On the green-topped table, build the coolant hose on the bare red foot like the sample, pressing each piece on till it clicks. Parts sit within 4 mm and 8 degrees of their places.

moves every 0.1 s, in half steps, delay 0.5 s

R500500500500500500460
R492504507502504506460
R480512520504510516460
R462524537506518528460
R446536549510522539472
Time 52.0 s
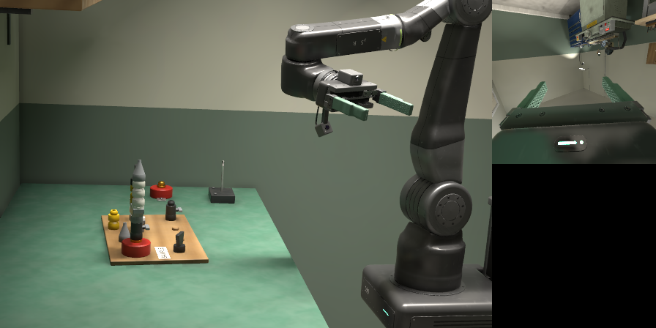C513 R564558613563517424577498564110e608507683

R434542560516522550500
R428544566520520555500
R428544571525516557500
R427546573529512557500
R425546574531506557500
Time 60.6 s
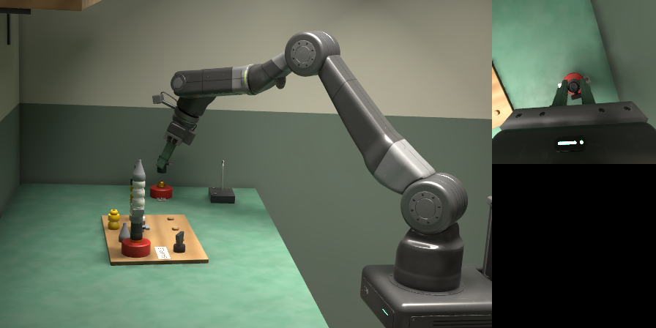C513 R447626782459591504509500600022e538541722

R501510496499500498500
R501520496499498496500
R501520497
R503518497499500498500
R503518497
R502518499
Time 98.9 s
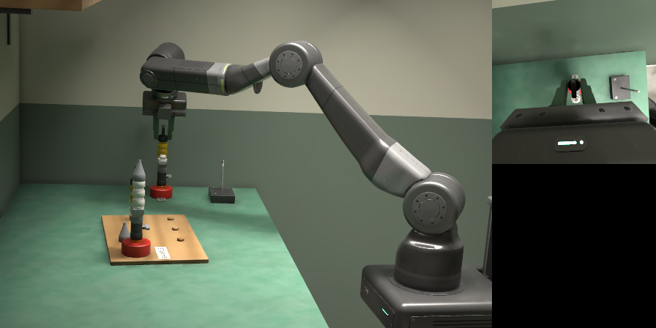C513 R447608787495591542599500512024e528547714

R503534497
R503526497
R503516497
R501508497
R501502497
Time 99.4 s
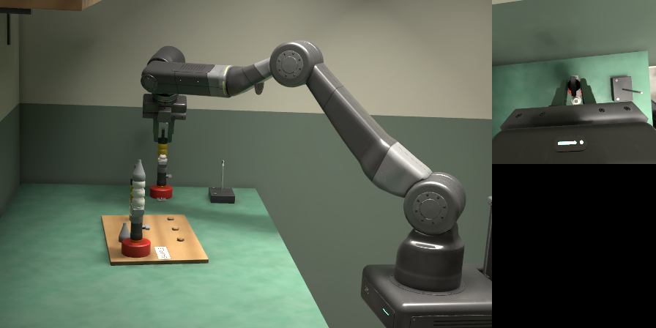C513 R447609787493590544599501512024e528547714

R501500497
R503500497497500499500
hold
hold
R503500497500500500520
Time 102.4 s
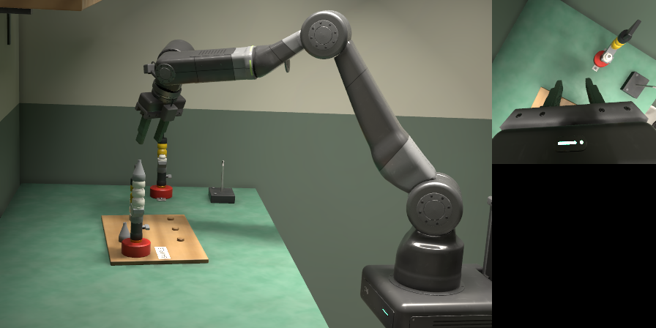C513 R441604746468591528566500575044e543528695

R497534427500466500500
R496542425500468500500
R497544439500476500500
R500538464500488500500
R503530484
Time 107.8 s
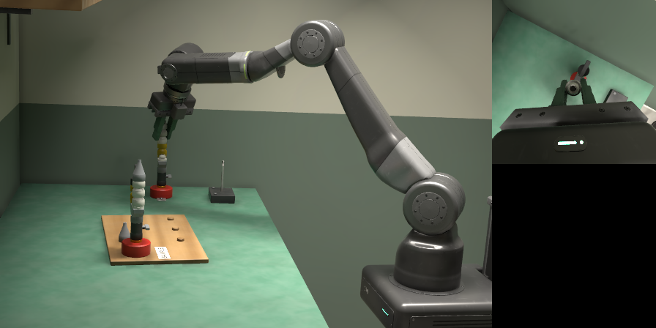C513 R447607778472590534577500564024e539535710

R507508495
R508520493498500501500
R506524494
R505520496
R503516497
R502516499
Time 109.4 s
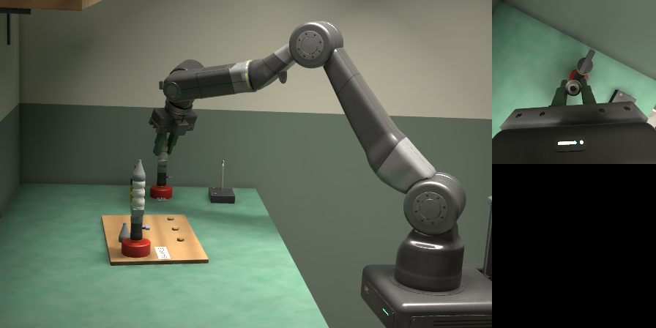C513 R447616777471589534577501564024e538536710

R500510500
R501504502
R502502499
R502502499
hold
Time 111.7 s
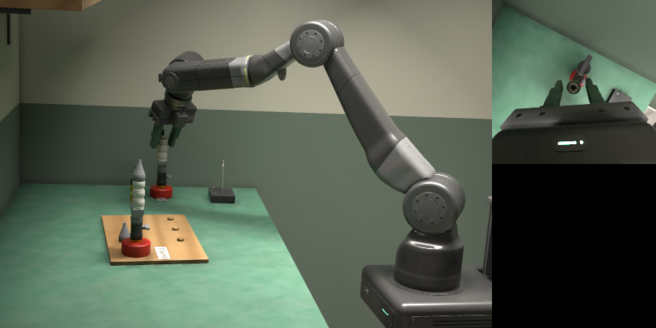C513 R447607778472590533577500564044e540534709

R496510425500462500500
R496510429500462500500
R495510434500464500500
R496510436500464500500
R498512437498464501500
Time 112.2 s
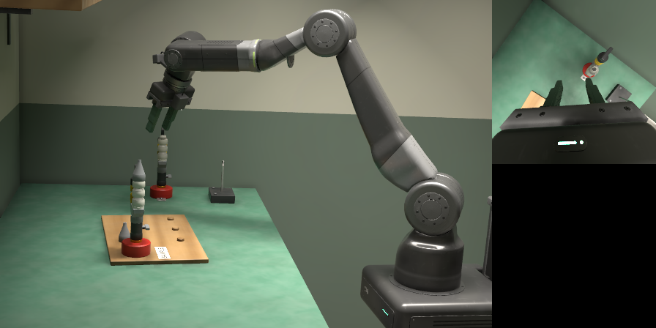C513 R445598759465590526559500580044e546527701

R497512437498464501500
R498510441500464500500
R498510441500464500500
R498512441500464500500
R499512443500462500500
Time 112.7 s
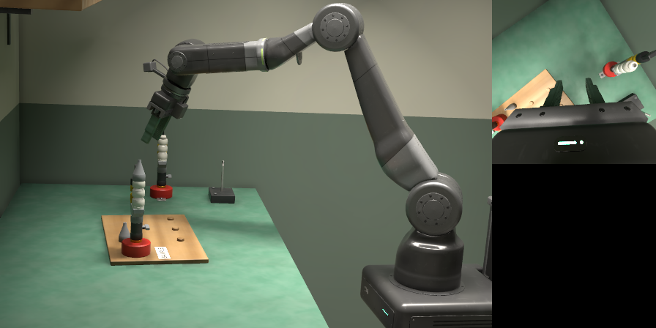C513 R443602742459590514532500595044e548525697

R500512442500462500500
R500512441500464500500
R500512441498464501500
R498510441498464501500
R500510441500464500500
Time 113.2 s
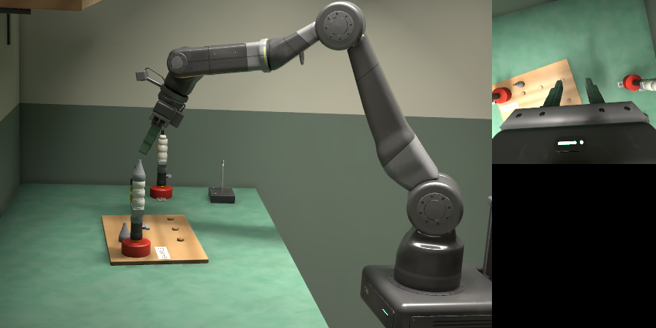C513 R442605725457590498494500600044e549524693

R500512441500464500500
R502514440500464500500
R500516436500464500500
R500516434500464500500
R499518432500464500500
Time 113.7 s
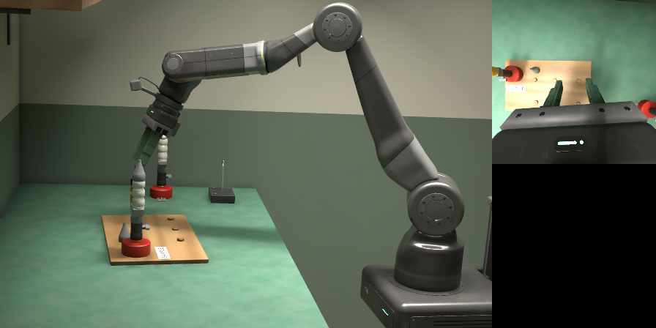C513 R440609709460590483461500592044e547525691

R501522425500462500500
R500528423500464500500
R500534423498468501500
R500538436498476501500
R500536460500488500500
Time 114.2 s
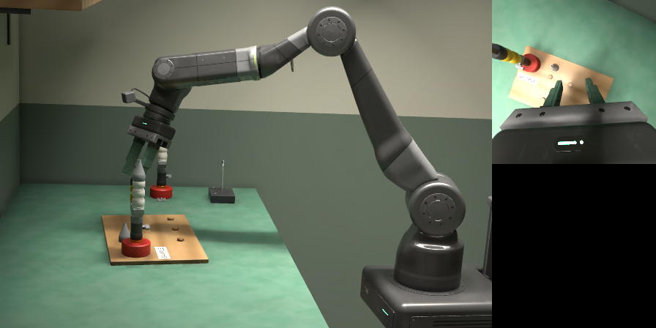C513 R440614692468590471432500573044e543527687

R501530480500496500500
R502522495
R502512499
R503506501
R503504501
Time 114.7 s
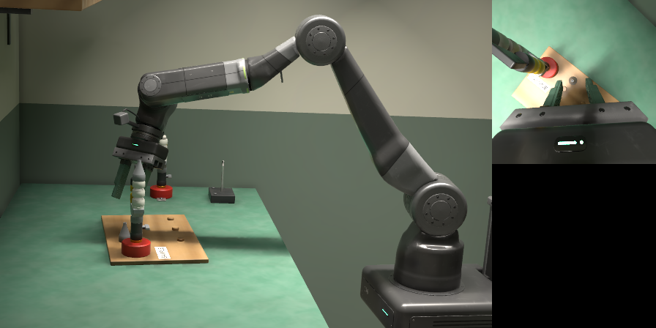C513 R439623675476590464416500554044e537532681

hold
hold
R502498499
hold
R502508499
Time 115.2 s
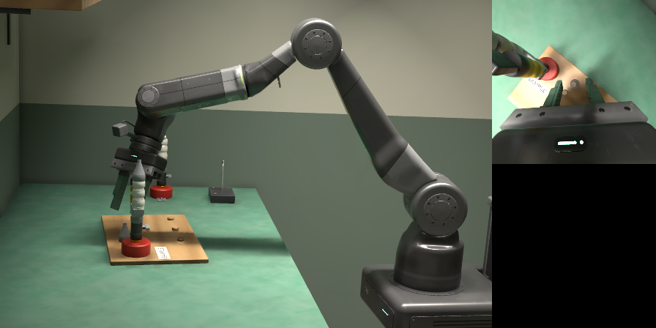C513 R439627674477590463416500554044e535533681

R502530499
R501548497501498502500
R501550497
R504542499
R504530501
R503520501
R502510499
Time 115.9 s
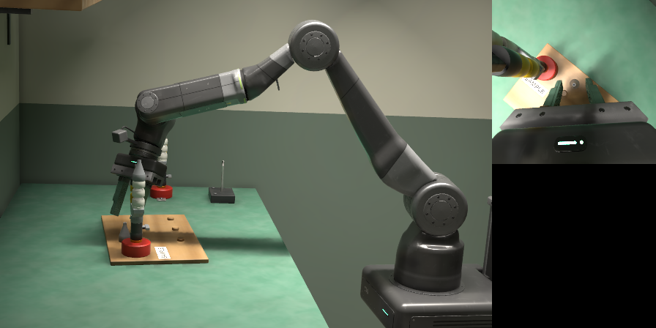C513 R439632674477590463416500554044e534534681

R502506499
hold
hold
hold
R502498499502500499460
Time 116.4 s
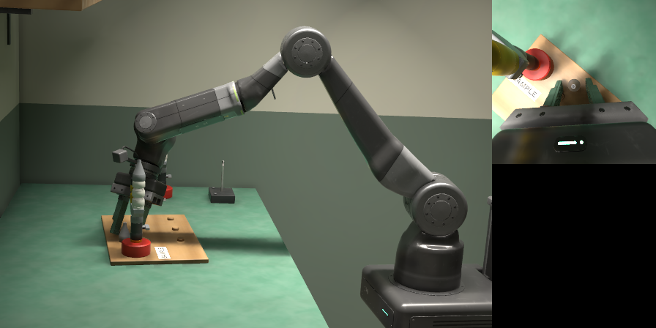C513 R439641674476590463415499553044e531538681

R502498499502500499460
R502498499500500500460
hold
R502498499500500500466
hold
R502492499
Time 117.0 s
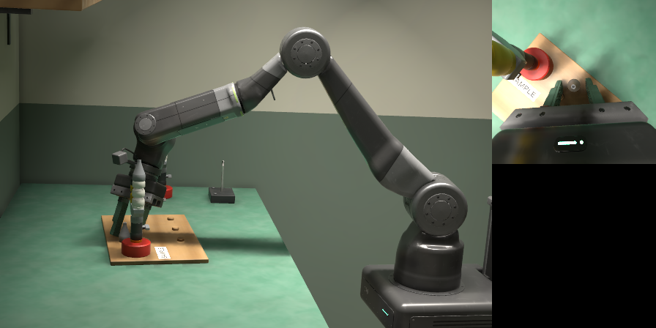C513 R439642674477590464415499553044e530538681

R502474499
R503452508500504500500
R504434528500512500500
R503428550500520500500
R505436566500528500500
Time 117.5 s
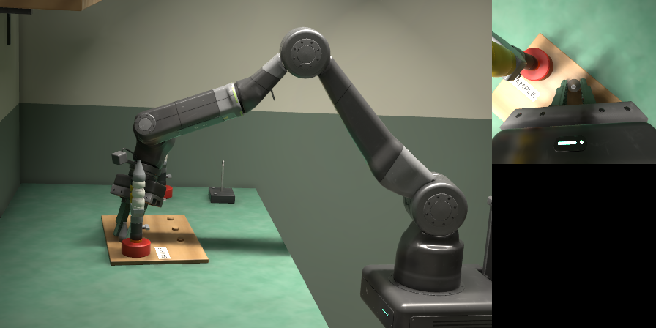C513 R439641674477590464415499553024e530538681

R505448573500534500500
R504456575501536502500
R504462571501536502500
R505468566500536500500
R503470563500536500500
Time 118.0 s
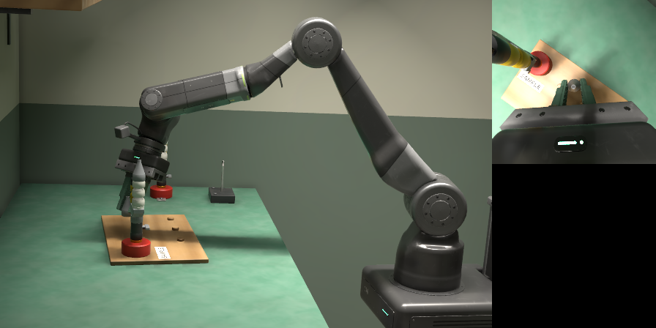C513 R439627681473590467422499562024e536533683

R503472561500536500500
R505472560501536502500
R507474559503536501500
R507476559502536499500
R504476558500536500500
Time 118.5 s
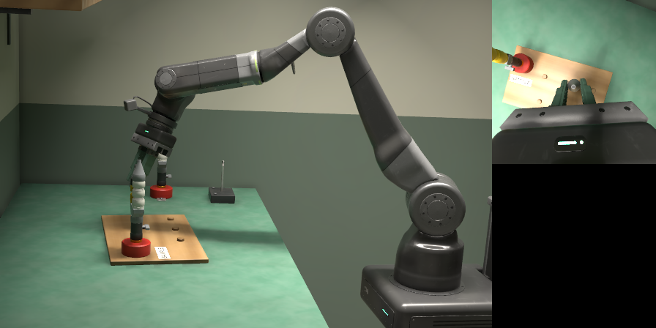C513 R440617701463590477447500585024e544527689

R504474558500534500500
R506474557500534500500
R508476557501536502500
R508476557501536502500
R506474557500536500500
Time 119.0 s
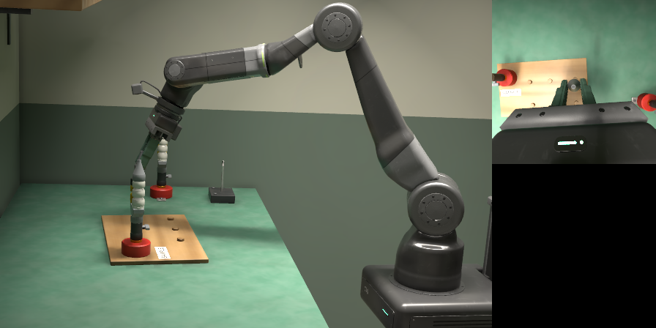C513 R441610717458590491478499598024e548525692

R507474559502536499500
R507474561502536499500
R508472563501536502500
R509474565501536502500
R509472567500536500500
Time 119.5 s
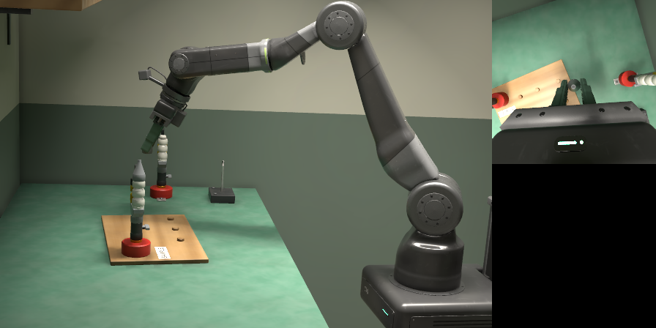C513 R443603735457590507515500599024e550524695

R509472571500536500500
R510472579502536499500
R511474583502534499500
R512480585501530502500
R510492575501524502500
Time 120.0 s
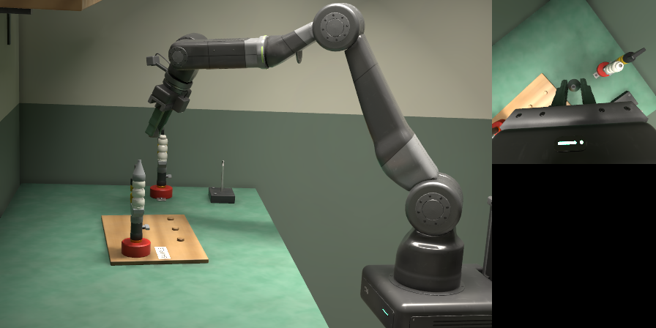C513 R445596753462590521547499588024e548525699

R508508546
R505518519
R503518503
R502512499
R502508499
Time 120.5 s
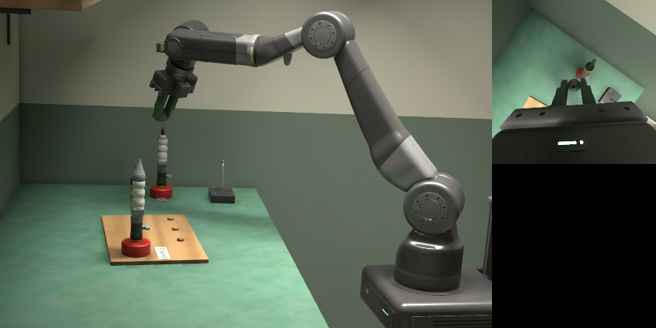C513 R447591775469590531571499571024e543531707

hold
hold
R503498497
hold
hold
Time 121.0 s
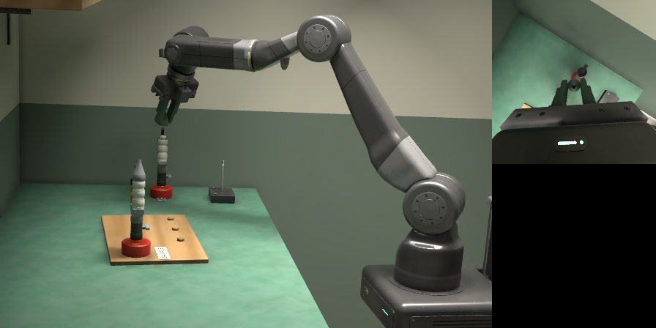C513 R447595778470590532572499570024e542532709

hold
R502508495
R502520493499500498500
R502524495
R503520497
R504514499
R503514497
R501516497
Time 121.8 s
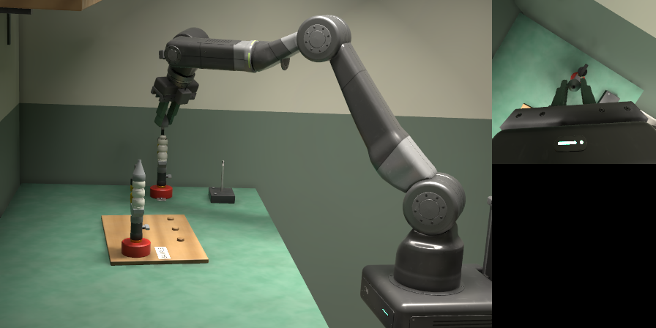C513 R448597777470590532572499570024e542532709

R502516499
R502522499
R502528499
R502534499497502499500
R501532497
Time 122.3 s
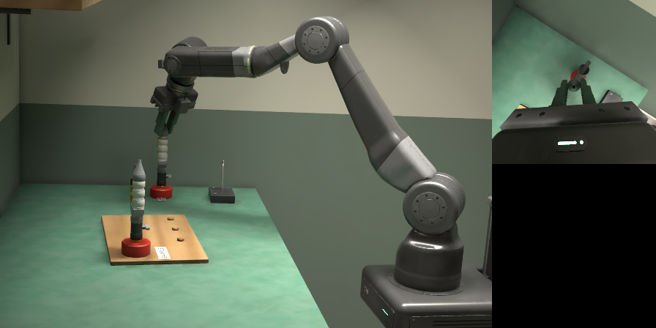C513 R448603777470590532572499570024e541533709

hold
R502532499
R501524502496500495500
R501516502
R501508502
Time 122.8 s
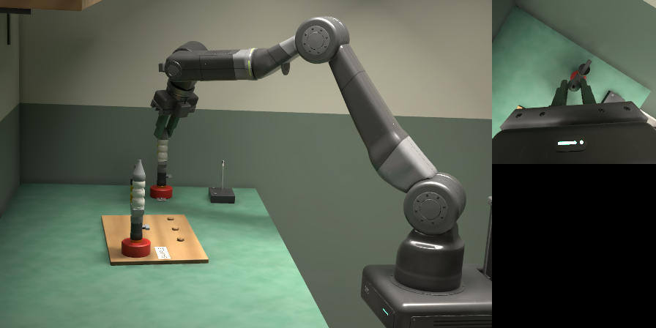C513 R448604777469589533572500570024e541533709

R501502502
R501500502
hold
hold
R504500501500500500520
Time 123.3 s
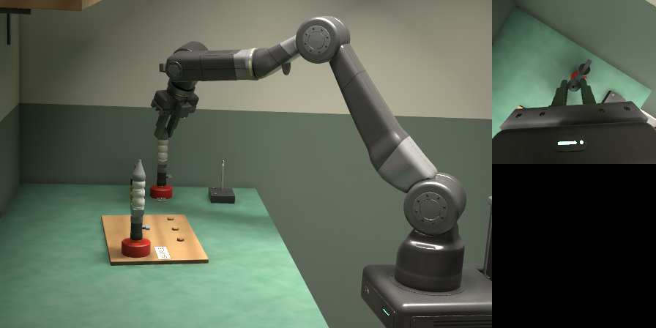C513 R448604777469590532572500570024e541533709

hold
hold
R502500499
R501496497
R501480497
R504460499
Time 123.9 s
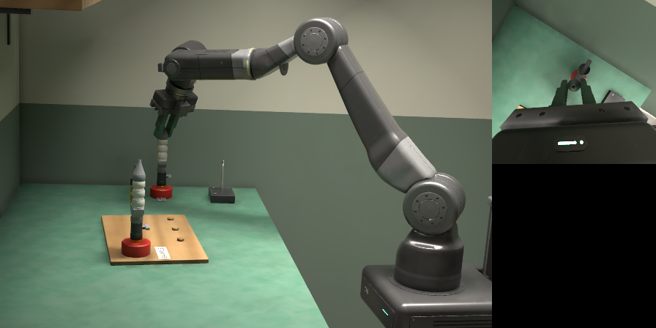C513 R447604777470590531572500570024e541533709

R504436499
R509422495
R530426483
R553440470
R558460466
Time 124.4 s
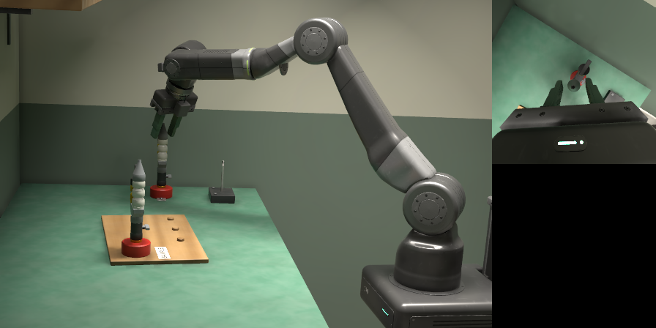C513 R447602777470590531572500569044e541533709

R550482469
R537496478500500500500
R526498484
R517498489
R512496491
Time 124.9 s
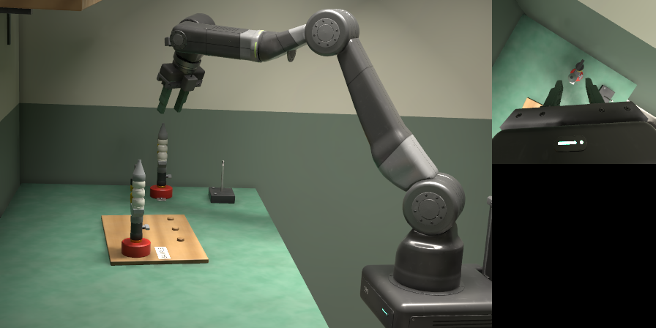C513 R455585773470590531572500569044e551524704

hold
hold
R504500499
hold
hold
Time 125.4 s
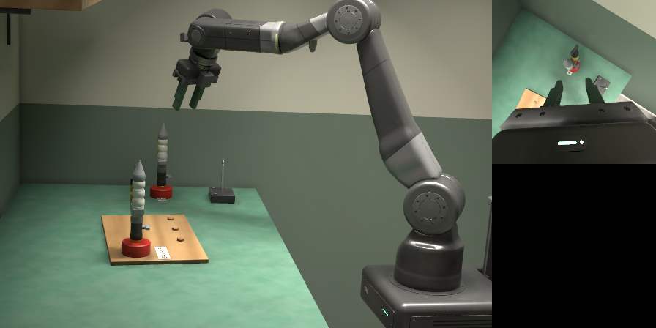C513 R462584769470590531572500570044e558520701

hold
hold
hold
hold
hold
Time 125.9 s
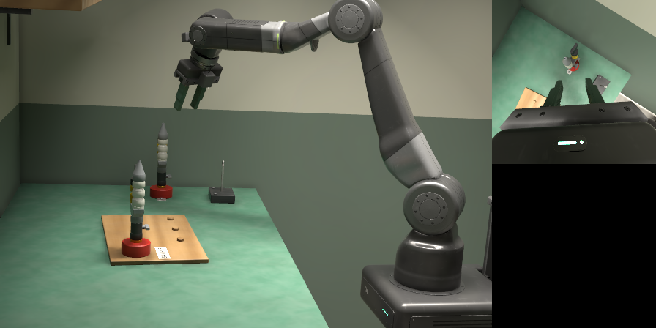C513 R462584768470590531572500569044e558520701

hold
hold
hold
hold
hold
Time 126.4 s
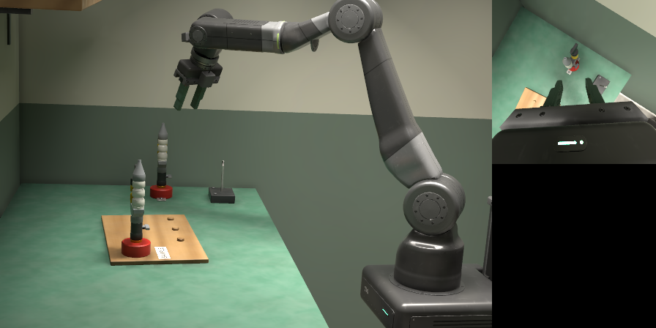C513 R462584768470590531572500569044e558520701

hold
hold
hold
hold
hold
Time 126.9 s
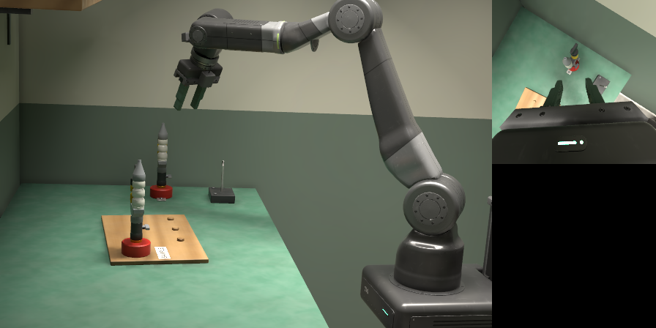C513 R462584768470590531572500569044e558520701

done
